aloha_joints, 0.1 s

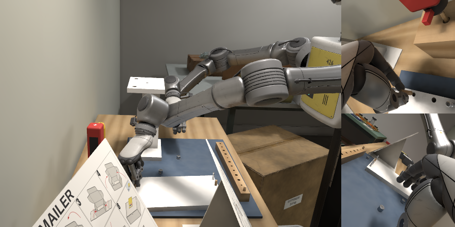R joints 59 57 -81 83 -19 45 77, 611 -109 95, 1 48 -88, -1 88 48, 98, tips 9 -6 134, 25 109 135, 7 108 136, -11 109 131. L joints 88 31 -108 68 70 -78 104, 791 223 65, -17 17 -97, -71 -71 0, 0, tips 17 -39 134, 17 -59 136, 7 -48 70, -11 -46 61. Torso joints 682. Base. Camera 805 1023 590, -13 -93 -35, -99 12 6
[1.528, 0.541, -1.885, 1.189, 1.217, -1.362, 1.811, 0.00, 0.017, -0.039, 0.134, 0.017, -0.059, 0.136, 0.007, -0.048, 0.070, -0.011, -0.046, 0.061, 1.030, 0.994, -1.417, 1.455, -0.335, 0.783, 1.338, 0.95, 0.009, -0.006, 0.134, 0.025, 0.109, 0.135, 0.007, 0.108, 0.136, -0.011, 0.109, 0.131, 0.682, 0.000, 0.000, 0.000]

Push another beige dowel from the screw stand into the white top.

[1.520, 0.528, -1.887, 1.170, 1.218, -1.364, 1.802, 0.00, 0.017, -0.045, 0.133, 0.019, -0.053, 0.133, 0.007, -0.048, 0.070, -0.011, -0.046, 0.061, 1.030, 0.993, -1.417, 1.455, -0.335, 0.783, 1.338, 0.95, 0.009, -0.007, 0.134, 0.025, 0.109, 0.136, 0.007, 0.108, 0.136, -0.011, 0.109, 0.131, 0.682, 0.000, 0.000, 0.000]
